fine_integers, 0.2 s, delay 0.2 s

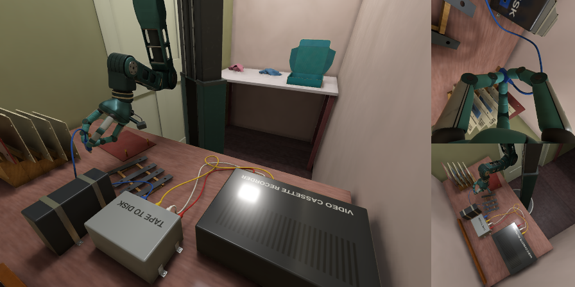R 337 172 143, 76 28 -59, 55 22 81, 11, tips 0 -7 147, 15 9 151, -14 8 151. Base. Camera 281 776 438, -45 -73 -52, -86 52 1
33708,17231,14277,13673,19849,10004,1068,0,-734,14678,1510,872,15096,-1398,807,15118,0,0,0

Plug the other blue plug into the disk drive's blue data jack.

31113,20236,16462,18166,16687,12353,0,0,-731,14710,183,85,14368,-90,32,14391,-1,0,1
